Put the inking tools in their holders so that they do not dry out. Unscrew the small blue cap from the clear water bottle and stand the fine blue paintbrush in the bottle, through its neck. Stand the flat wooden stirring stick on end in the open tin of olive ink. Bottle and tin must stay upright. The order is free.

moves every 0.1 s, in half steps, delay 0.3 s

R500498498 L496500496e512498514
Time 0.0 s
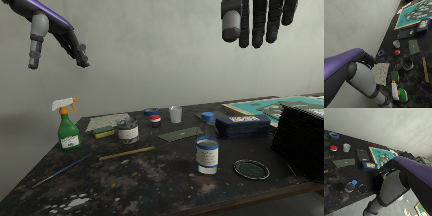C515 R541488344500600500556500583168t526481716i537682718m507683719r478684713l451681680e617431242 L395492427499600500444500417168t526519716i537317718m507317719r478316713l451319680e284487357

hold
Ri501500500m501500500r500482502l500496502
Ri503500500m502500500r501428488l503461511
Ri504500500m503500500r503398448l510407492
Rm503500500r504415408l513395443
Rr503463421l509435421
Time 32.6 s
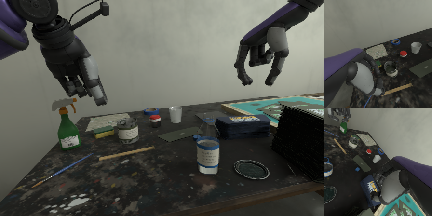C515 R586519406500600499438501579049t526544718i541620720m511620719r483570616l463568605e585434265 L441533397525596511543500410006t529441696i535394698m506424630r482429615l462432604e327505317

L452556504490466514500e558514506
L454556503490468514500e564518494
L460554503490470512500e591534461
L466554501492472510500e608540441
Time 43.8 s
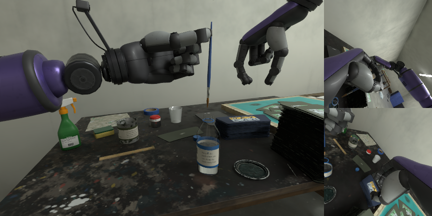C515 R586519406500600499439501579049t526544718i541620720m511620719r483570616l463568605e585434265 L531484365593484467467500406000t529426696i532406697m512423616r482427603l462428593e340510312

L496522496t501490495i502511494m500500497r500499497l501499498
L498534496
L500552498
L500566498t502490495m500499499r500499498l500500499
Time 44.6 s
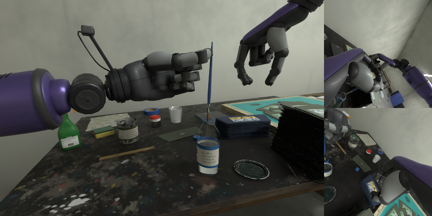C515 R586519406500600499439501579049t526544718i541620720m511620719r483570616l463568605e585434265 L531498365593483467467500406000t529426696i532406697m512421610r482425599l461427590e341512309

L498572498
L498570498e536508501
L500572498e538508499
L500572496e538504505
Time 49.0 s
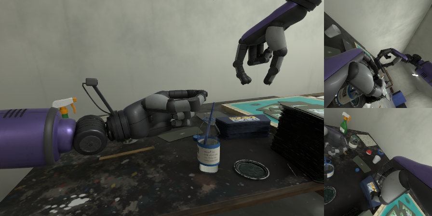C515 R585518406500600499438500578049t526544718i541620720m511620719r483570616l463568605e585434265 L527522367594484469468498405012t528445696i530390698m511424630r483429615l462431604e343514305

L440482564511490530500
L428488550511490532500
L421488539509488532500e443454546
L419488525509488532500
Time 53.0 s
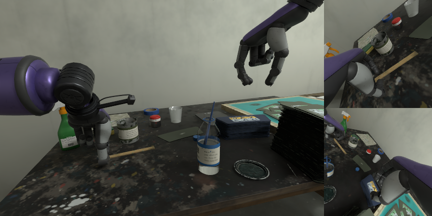C515 R586519406500600499439501579049t526544718i541620720m511620719r483570616l463568605e585434265 L438584393500600500530500405013t529446696i530390698m511424630r483429615l462431604e328497332

hold
Li499498502
Lt500495500i500503502
hold
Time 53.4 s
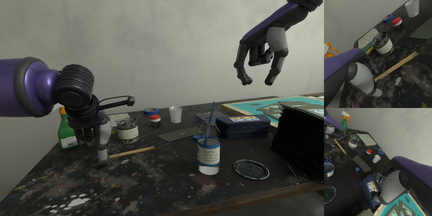C515 R586519406500600499438501579049t526544718i541620720m511620719r483570616l463568605e585434265 L438585394500600501531501405012t529446696i530391697m511424630r483429615l462431604e327497331

Lt500495500i500503501
Lt500497500i500504501
hold
Lt500498500i500504501
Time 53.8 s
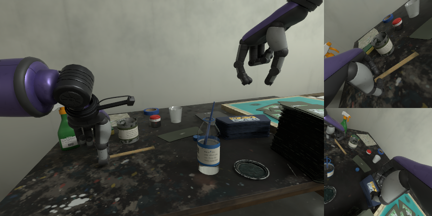C515 R586519406500600499438501579049t526544718i541620720m511620719r483570616l463568605e585434265 L438584394500600501531501405007t529442696i530393697m511424630r483429615l462431604e327497331

Lt500498500i500504501
Lt500497500
Lt500497500i500504501
Lt500497500i500504501
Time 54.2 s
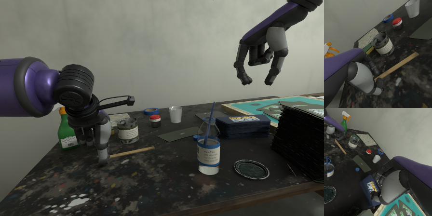C515 R586519406500600499438501579049t526544718i541620720m511620719r483570616l463568605e585434265 L438584394500600501531501405003t529439696i531396697m511424629r483429615l462431604e327497331

Lt500497500i501504501m499500501
Lt500497500i501500501
Lt500498498i501502499m499500499l501500499
Lt501494496i501506497m500500495r500500495l501500496
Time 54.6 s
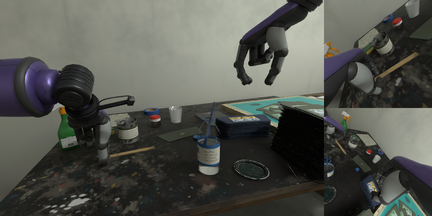C515 R586519406500600499438501579049t526544718i541620720m511620719r483570616l463568605e585434265 L438584394500600501531501405000t529436696i531399697m511424629r483429615l462431604e327497331

Lt501491495i501511495m501501494
Lt501490496i501510496m501500494r500500495l501499496
Lm500500494r499500495l501499496
Lt502489496m500500494r499499495l501499496
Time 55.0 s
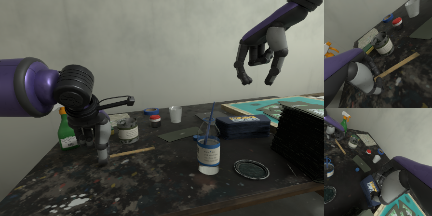C515 R586519406500600499438501579049t526544718i541620720m511620719r483570616l463568605e585434265 L437585394500600501531501405000t529436695i532399697m511424627r483429612l463431602e327497331

Lm500500495r500499495l501499496
Lm500500495r500499495l500499496
Lm500500495r500499495l500499496
Lt502488495i501511496m500499495r499499495l500499496
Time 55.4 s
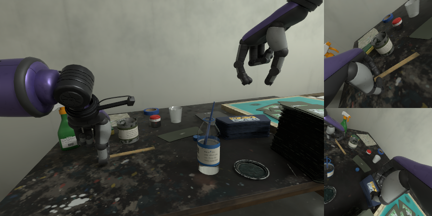C515 R586519406500600499438501579049t526544718i541620720m511620719r483570616l463568605e585434265 L438585394500600501531501405000t529436695i532399697m511425619r483429606l463430596e327497331

L498502494t502487494i502512495m500499496r499498496l500499496
L498496494t502486494i502513495m500498497l500499497e518498513
L498488494m500498498r500497498l500499498
L498480498
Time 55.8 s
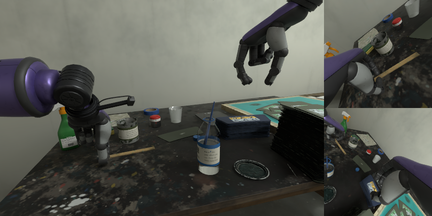C515 R586519406500600499438501579049t526544718i541620720m511620719r483570616l463568605e585434265 L438585394500600501531501405000t529436696i531399697m511424612r483428600l462428591e327497331

L498472498m500499499
L500466500
L500460500
L500462498
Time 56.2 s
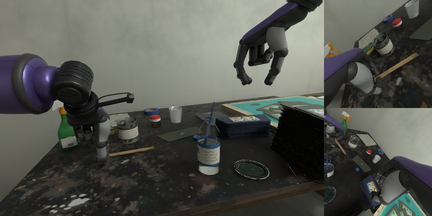C515 R586519406500600499438501579049t526544718i541620720m511620719r483570616l463568605e585434265 L437582393500600501530500405000t529436695i531400698m511422610r483425598l461427589e327496333

L500476498
hold
hold
hold
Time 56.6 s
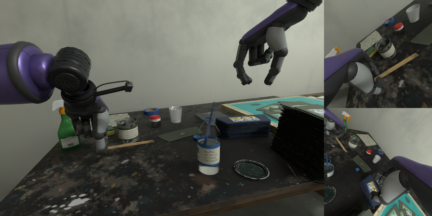C515 R586519406500600499438501579049t526544718i541620720m511620719r483570616l463568605e585434265 L438574393500600501530500405000t529436695i531400698m511421609r483425598l461427589e326495334

L498478496500516500500
L498460496500532500500e475464535
L498450500500536500500e469454541
L500452500498536502500
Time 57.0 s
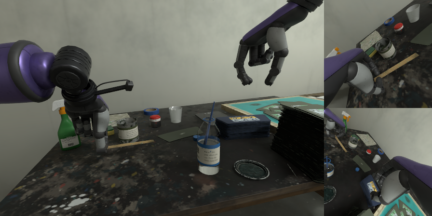C515 R586519406500600499438501579049t526544718i541620720m511620719r483570616l463568605e585434265 L438574393500600500529500404000t529436695i531400698m511421609r483425598l461427589e326495334

L502454504498538504500
L504454506498538504500
L504454508500536504500
L506454512500534506500
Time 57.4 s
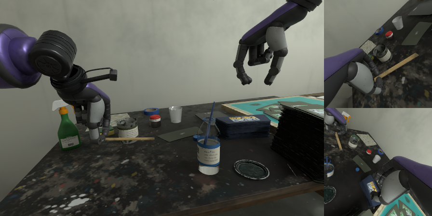C515 R586519406500600499438501579049t526544718i541620720m511620719r483570616l463568605e585434265 L438563393498600501502501400000t529436695i531400698m511421609r483425598l461427589e317486340

L508456514500534508500
L511458516502534510500e507464540
L511458516504534512500e513468540
L511458518506532512500e519474535
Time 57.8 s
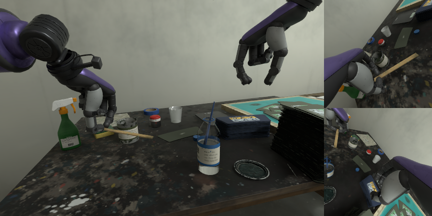C515 R586519406500600499438501579049t526544718i541620720m511620719r483570616l463568605e585434265 L439554396492600503474500403000t529436695i531400698m511421609r483425598l461427589e312476347

L513460516508532512500
L515462516510530514500
L515462516513528516500
L515464516515528518500
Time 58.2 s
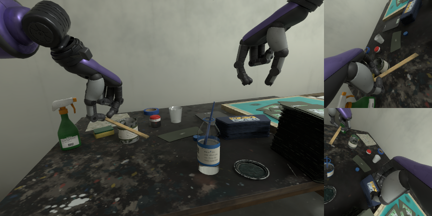C515 R586519406500600499439501579049t526544718i541620720m511620719r483570616l463568605e585434265 L441545400483598510450500413000t529436695i531400698m511421609r483425598l461427589e312468354

L515464516517526517500
L513464516517522515500
L512464514521520515500t503487495i503514493
L512466514523520517500
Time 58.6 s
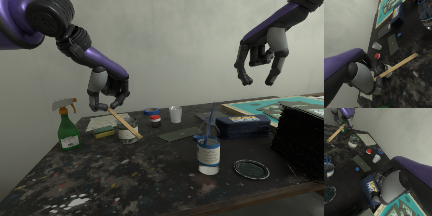C515 R586519406500600499439501579049t526544718i541620720m511620719r483570616l463568605e585434265 L444537405473593525432500427000t529436695i531400698m511421609r483425598l461427589e315464360

L514468512525518519500
L514468514525516519500e547502521
L512468514527516519500e547500519
L512468514529514519500e544504515
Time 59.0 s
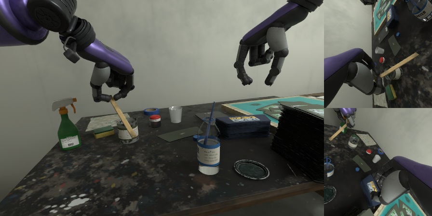C515 R586519406500600499439501579049t526544718i541620720m511620719r483570616l463568605e585434265 L446529410467583544421501438000t530436696i532400698m511421609r483425598l461427589e320463363

L512470512529512517500
L510472514531510517500
L511472516531508517500
L513472516531506519500
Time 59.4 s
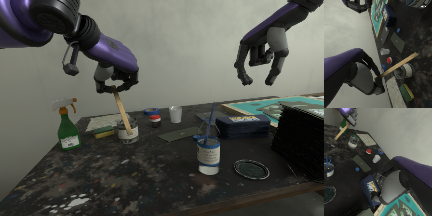C515 R586519406500600499439501579049t526544718i541620720m511620719r483570616l463568605e585434265 L449521415462566564415501448000t530436696i532400698m511421609r483425598l461427589e326463366

L513472518533506519500
L513472518533506517500
L511474518533504517500e542504511
L511476518533502517500
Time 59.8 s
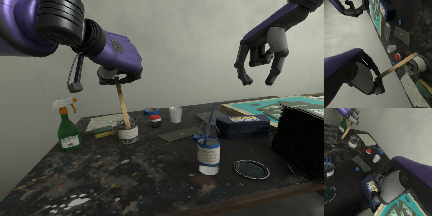C515 R586519406500600499439501579049t526544718i541620720m511620719r483570616l463568605e585434265 L452513420458544580412501453000t530436696i532400698m511421609r483425598l461427589e333465367

L511490518533502517500
L509504516530502515500
L502508506518502509500
L498502500
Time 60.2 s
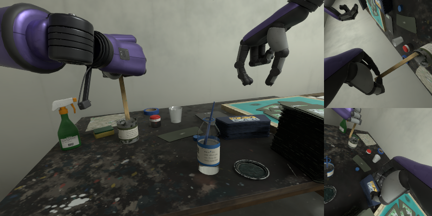C515 R587519406500600499439501579049t526544718i541620720m511620719r483570616l463568605e585434265 L455506425456517588410502456000t530436696i532400698m511421609r483425598l461427589e339466368

hold
L498498498498500500500
hold
L500502498
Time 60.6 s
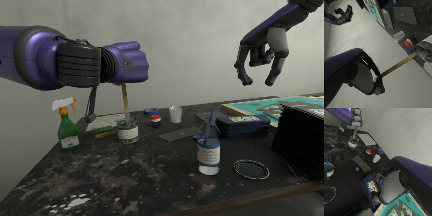C515 R586519406500600499439501579049t526544718i541620720m511620719r483570616l463568605e585434265 L455506427456503590410501456000t530436696i532400698m511421609r483425598l461427589e343469368

L500510498502502502500
L498522498504502504500
L498538496e524514495
L504544490e528518493
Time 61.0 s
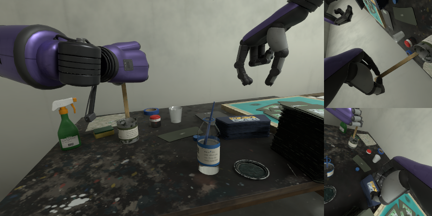C515 R586519406500600499439501579049t526544718i541620720m511620719r483570616l463568605e585434265 L456507427456504590410501456000t530436696i532400698m511421609r483425598l461427589e343468368

L507544484500500502500e530522491
L507540478
L507534476
L507532478
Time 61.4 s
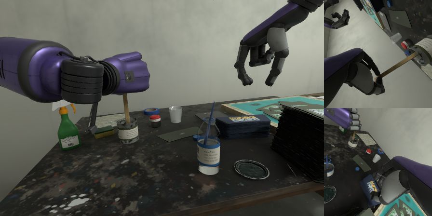C515 R587519406500600499439501579049t526544718i541620720m511620719r483570616l463568605e585434265 L456515426457501590410500457000t530436696i532400698m511421609r483425598l461427589e345471366

L506530486
L502530494
L498528498
L496528498
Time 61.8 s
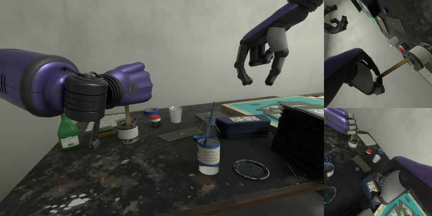C515 R586519406500600499439501579049t526544718i541620720m511620719r483570616l463568605e585434265 L458523422456501590410500456000t530436696i532400698m511421609r483425598l461427589e349476363

L498526498e516504499
L500522498
L500516498
L500512498
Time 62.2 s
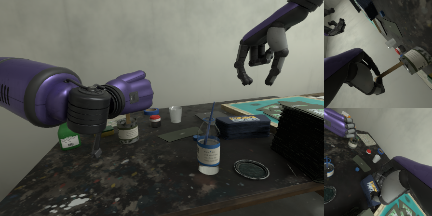C515 R586519406500600499439501579049t526544718i541620720m511620719r483570616l463568605e585434265 L458530422456501590410500456000t530436696i532400698m511421609r483425598l461427589e350479361

L498506498
hold
hold
hold
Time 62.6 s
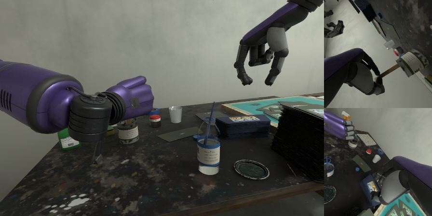C515 R586519406500600499439501579049t526544718i541620720m511620719r483570616l463568605e585434265 L458534422456501590410499456000t530436696i532400698m511421609r483425598l461427589e351480360

hold
hold
L500496498
hold
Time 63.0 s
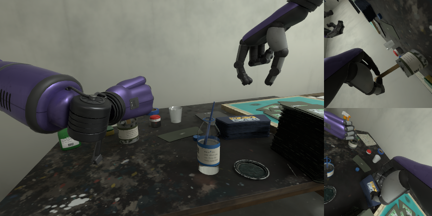C515 R586519406500600499438501579049t526544718i541620720m511620719r483570616l463568605e585434265 L458534422456501590410499456000t530436696i532400698m511421609r483425598l461427589e351480360

hold
hold
Lt501493497i500507496
Lt499500500i500501500
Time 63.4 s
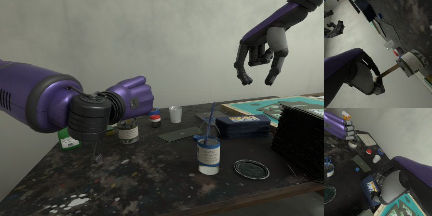C515 R586519406500600499438501579049t526544718i541620720m511620719r483570616l463568605e585434265 L458534422456501590410499456000t530436696i532400698m511421609r483425598l461427589e351480360

Lt500502500i500498500
Lt500503500i500497500
Lt500505500i500495500m500500501r500500501l500500501
Lt500512501i499488500m500502509r500504505l500501503
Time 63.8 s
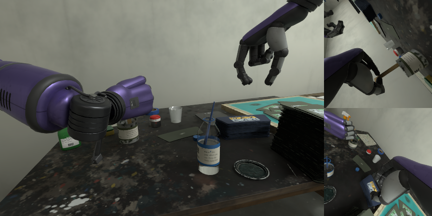C515 R586519406500600499438501579049t526544718i541620720m511620719r483570616l463568605e585434265 L458534422456501590410499456000t530437696i532400698m511421609r483425598l461427589e351480360

Lt499517503i497481505m500504513r500503511l501504509
Lt497517509i495481511m500503513r500503508l501502506
Lt496513509m500500510l502502509
Lt496508507m500499507r500500504l502501507
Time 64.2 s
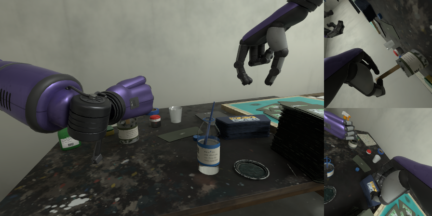C515 R586519406500600499438501579049t526544718i541620720m511620719r483570616l463568605e585434265 L458534422456501590410499456013t530446697i531390698m511423615r483428601l461428591e351480360

Lt496503503r500500504l501502507
Lt499500501r500500504l500500503
Lm500500501r500500504l500500501
Lt502500499
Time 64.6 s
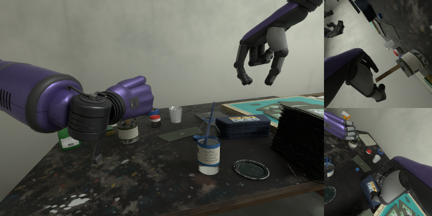C515 R586519406500600499438501579049t526544718i541620720m511620719r483570616l463568605e585434265 L458534422456501590410499456037t525462707i526375709m511424628r483429610l463431602e351480360

Lr500500503
hold
hold
hold
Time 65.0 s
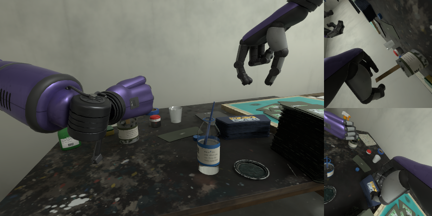C515 R586519406500600499438501579049t526544718i541620720m511620719r483570616l463568605e585434265 L458534422456501590410499456036t526462707i526375709m511424630r483429615l462431604e351480360

Lt500499500
hold
L505492482
L519482453
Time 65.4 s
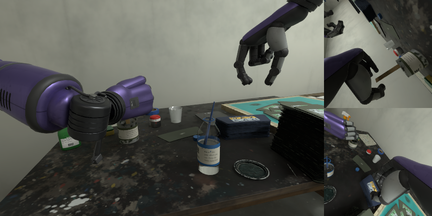C515 R586519406500600499438501579049t526544718i541620720m511620719r483570616l463568605e585434265 L458534422456501590410499456036t526462707i526375709m511424630r483429616l462431604e351480360

L530472433
L532464429e548514492
L530460433e550510494
L530456439e548512494
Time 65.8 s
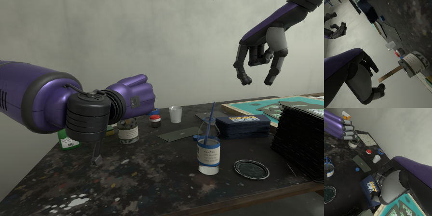C515 R586519406500600499438501579049t526544718i541620720m511620719r483570616l463568605e585434265 L461532416457502590410499457035t526461707i526375709m511424630r483429616l462431604e352481360

L528452439e541522483
L528448439e531540463
L520458451e523540461
L509480474e515522479
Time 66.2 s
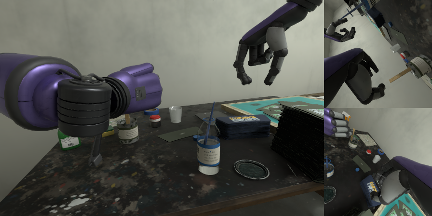C515 R586519406500600499438500579049t526544718i541620720m511620719r483570616l463568605e585434265 L467523402457502590410499457035t526461707i526375709m511424630r483429616l462431604e358483358

hold
hold
hold
hold
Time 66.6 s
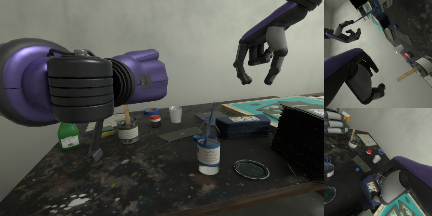C515 R586519406500600499438501579049t526544718i541620720m511620719r483570616l463568605e585434265 L471516394457503590410499457035t526461707i526375709m511424630r483429616l462431604e361490352

hold
hold
hold
hold
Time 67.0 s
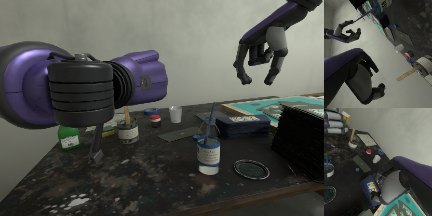C515 R586519406500600499438501579049t526544718i541620720m511620719r483570616l463568605e585434265 L471516394457501590410499457035t526461707i526375709m511424630r483429616l462431604e362490352

hold
hold
hold
hold
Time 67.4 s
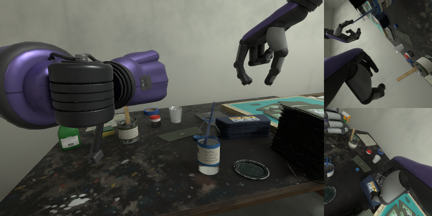C515 R586519406500600499438501579049t526544718i541620720m511620719r483570616l463568605e585434265 L471516395457501590410499457035t526461707i526375709m511424630r483429616l462431604e362490352

hold
hold
hold
hold
